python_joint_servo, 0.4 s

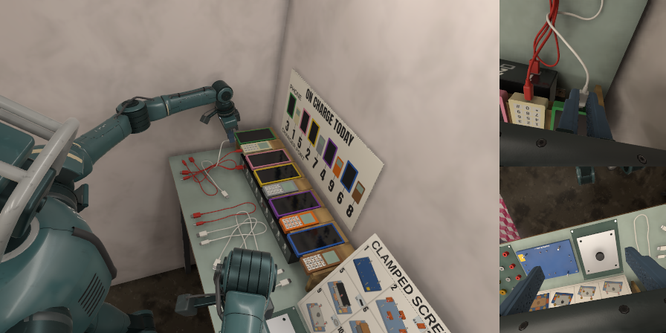R joints 125 53 -99 117 -62 98 -116, 362 -206 268, 0 0 -100, 0 100 0, 110. L joints 84 53 -77 44 84 -81 -10, 584 541 102, 21 1 -98, 0 100 1, 11. Torso joints 377. Base. Camera 257 -405 866, 30 68 -67, 94 -33 9
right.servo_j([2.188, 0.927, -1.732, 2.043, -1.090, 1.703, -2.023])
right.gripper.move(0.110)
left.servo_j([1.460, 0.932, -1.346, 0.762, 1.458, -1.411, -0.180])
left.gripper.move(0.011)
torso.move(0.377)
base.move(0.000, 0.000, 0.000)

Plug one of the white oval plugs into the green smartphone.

right.servo_j([2.186, 0.924, -1.733, 2.039, -1.092, 1.703, -2.025])
left.servo_j([1.472, 0.870, -1.343, 0.655, 1.451, -1.407, -0.226])
left.gripper.move(0.000)
